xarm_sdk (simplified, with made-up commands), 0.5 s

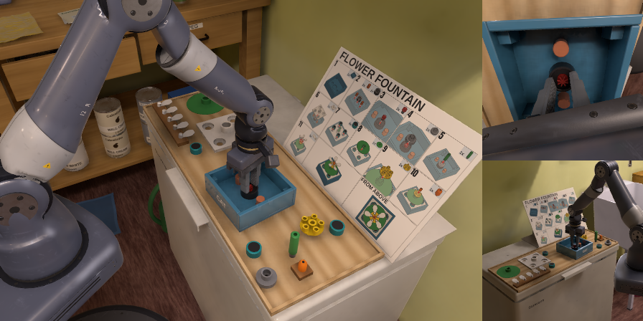R 467 -208 57, -1 0 -100, -99 17 1, 24. Base. Camera -121 -560 746, 63 40 -67, 54 -84 0
arm.set_servo_cartesian([467.3, -207.7, 57.5, 179.7, 0.0, -99.9])
arm.set_gripper_position(184)
base.move(0.0, 0.0, 0.0)

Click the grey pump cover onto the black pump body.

arm.set_servo_cartesian([416.1, -251.3, 94.9, 179.7, 0.0, -99.9])
base.move(0.1, 0.1, 0.0)
